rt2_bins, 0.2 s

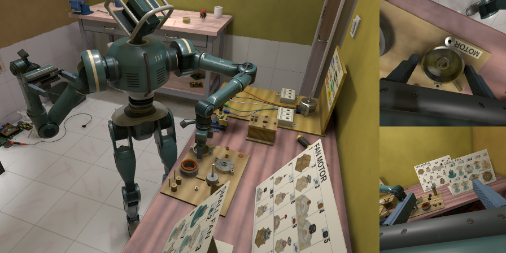R 282 -352 380, 85 53 -7, 53 -85 -2, 110. L 404 145 29, 0 -1 -100, -78 62 -1, 92. Base. Camera 1212 -329 804, -73 37 -57, 44 90 3

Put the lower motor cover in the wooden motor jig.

0 128 128 128 128 128 128 0 128 128 128 128 128 128 86 128 128 128
